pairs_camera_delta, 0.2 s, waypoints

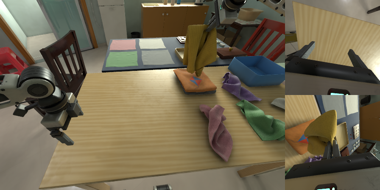R 309 -313 531, -6 11 99, -3 -99 11, 4. L -249 116 421, 0 70 72, -9 -71 70, 109. Base. Head -6 46. Camera 1234, 0 -70 -72

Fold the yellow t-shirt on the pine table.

R: position x=+0 y=+0 z=-1 rotation rx=+0.4 ry=+0.0 rz=-0.1 grip=-4 | L: position x=+0 y=+0 z=+0 rotation rx=-0.2 ry=-0.1 rz=-0.4 | base forward=+0 left=+0 turn_left=+0.1
